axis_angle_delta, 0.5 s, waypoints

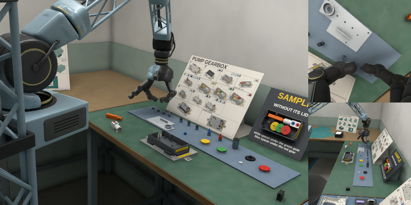R 808 69 77, -1 1 -100, -30 95 1, 12, tips 0 -19 158, 30 125 157, 0 16 160, -30 124 158. Camera -465 -759 579, 79 53 -32, 57 -82 5

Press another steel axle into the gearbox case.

position: 4.7 3.2 -1.9; rotation: -0.35 -0.62 0.70 1.7; gripper: 1.2; thumb: 0.0 0.0 0.0; index: 0.0 0.0 0.0; middle: 0.0 0.0 0.0; ring: 0.0 0.2 -0.2
